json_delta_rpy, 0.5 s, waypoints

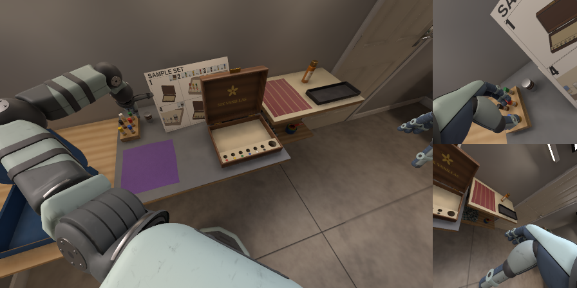R 458 -275 383, -1 0 -100, 100 0 -1, 81, tips 13 -10 103, 18 89 104, 3 90 105, -11 90 102. L 437 576 158, -1 0 -100, -47 -88 1, 28, tips 13 -19 104, 20 -59 105, 5 -60 105, -8 -34 56. Base. Head 24 55. Camera 119 31 649, 52 23 -82, 41 -91 0

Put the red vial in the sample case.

{"right": {"rotation": {"roll": 0.3, "pitch": -0.4, "yaw": 0.0}}, "left": {"position": {"x": 1.1, "y": 85.9, "z": -46.0}, "rotation": {"roll": 0.2, "pitch": 0.0, "yaw": 15.7}, "grip": 0.35, "thumb": {"thumb_x": 0.0, "thumb_y": -0.6, "thumb_z": -0.1}, "index": {"index_x": 0.0, "index_y": -0.6, "index_z": 0.4}, "middle": {"middle_x": 0.0, "middle_y": 0.6, "middle_z": -0.3}, "ring": {"ring_x": -1.0, "ring_y": 0.0, "ring_z": -0.4}}, "base": {"forward": 0.1, "left": 0.1, "turn_left": 0.0}, "head": {"pan": -0.2, "tilt": -0.1}}
